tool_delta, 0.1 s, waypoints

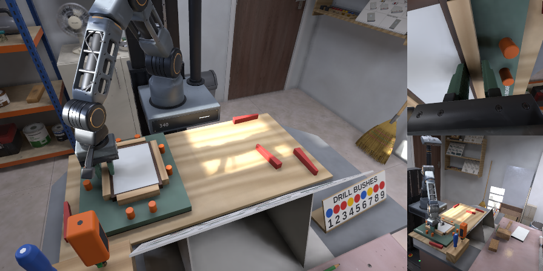R -277 506 462, 0 100 0, -94 0 -35, 24. Base. Camera 1420, 1 63 78, 100 -1 0

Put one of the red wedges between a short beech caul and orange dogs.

R500499487500500499500 B500500500
